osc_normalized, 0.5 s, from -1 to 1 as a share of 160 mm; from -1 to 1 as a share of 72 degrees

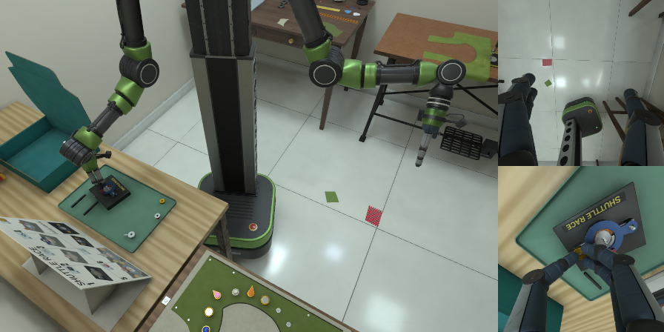R 337 -439 63, 0 0 -100, 85 53 0, 3, tips 0 -12 144, 12 9 146, -12 8 147. L 247 723 266, 7 15 -99, 89 -45 0, 126, tips 0 75 145, 12 -74 147, -12 -74 147. Base. Camera 1026 268 1022, -64 -10 -76, -13 99 -3

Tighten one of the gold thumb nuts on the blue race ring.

[0.002, -0.001, 0.000, -0.001, -0.004, -0.829, 1.00, 0.000, 0.029, -0.013, 0.000, -0.022, -0.006, 0.000, -0.022, -0.012, 0.000, 0.000, 0.000, 0.000, 0.000, 0.000, -1.00, 0.000, 0.000, 0.000, 0.000, 0.000, 0.000, 0.000, 0.000, 0.000, 0.000, 0.000, 0.000]
